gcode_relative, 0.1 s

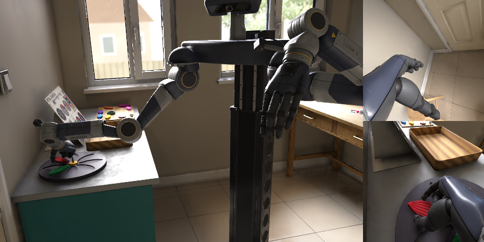R 410 -678 34, 10 -53 -84, -98 -17 0, 25, tips 15 19 124, 15 73 125, 6 45 63, -10 42 56, -22 42 51. L 394 297 343, 0 0 -100, -100 0 0, 96, tips 15 12 123, 21 -106 124, 4 -106 125, -13 -107 122, -28 -104 102. Base. Camera 1021 530 547, -75 -60 -28, -62 78 -4

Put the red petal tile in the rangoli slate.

T1 G91 G1 X0.0 Y0.0 Z0.0 A0.0 B0.0 C0.0 S33.9
T1 M100 (thumb) 0.1 -1.2 0.0
T1 M100 (index) 0.1 1.1 0.0
T1 M100 (middle) 0.0 0.8 1.6
T1 M100 (ring) 0.0 -0.2 1.7
T1 M100 (little) 0.0 -0.1 1.6
